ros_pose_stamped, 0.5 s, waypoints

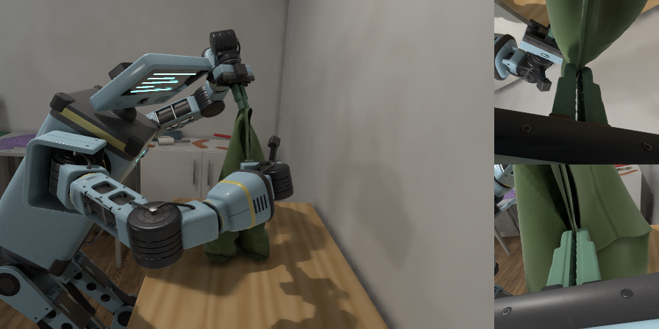R 504 -110 1096, -23 97 -7, 97 23 1, 3. L 480 -48 1252, 31 -44 -84, 82 57 1, 4. Base. Camera 407 -1129 1370, 8 96 -26, 100 -7 6
right_pose: {position: {x: 0.5037, y: -0.1101, z: 1.0959}, orientation: {x: -0.451, y: -0.577, z: -0.425, w: 0.532}}
right_gripper: {position: 0.0031}
left_pose: {position: {x: 0.4804, y: -0.0477, z: 1.2516}, orientation: {x: 0.447, y: 0.849, z: -0.129, w: 0.252}}
left_gripper: {position: 0.0042}
base: {forward: 0.0000, left: 0.0000, turn_left: 0.000}

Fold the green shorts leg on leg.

right_pose: {position: {x: 0.5032, y: -0.1097, z: 1.1448}, orientation: {x: -0.451, y: -0.577, z: -0.425, w: 0.532}}
right_gripper: {position: 0.0054}
left_pose: {position: {x: 0.4798, y: -0.0482, z: 1.3009}, orientation: {x: 0.448, y: 0.849, z: -0.124, w: 0.253}}
left_gripper: {position: 0.0055}
base: {forward: -0.0001, left: 0.0000, turn_left: 0.000}
